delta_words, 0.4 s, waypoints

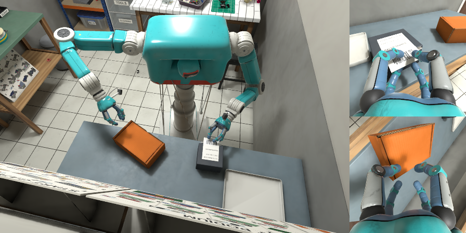R -286 814 510, 47 74 -47, -14 -47 -87, 40, tips 0 -26 123, 26 0 123, 0 27 123, -27 0 123. L 171 890 443, -61 26 -75, -66 -68 31, 26, tips 0 20 123, 19 0 123, 0 -20 123, -20 0 123. Base. Camera 1747, -1 84 55, 100 2 0

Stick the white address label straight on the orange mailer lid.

R tipaway 0 close 1t500500500i500500500m500500500r500500500 L right 0 tipaway 0 close 9t500496500i496500500m500504500r504500500 B500500500
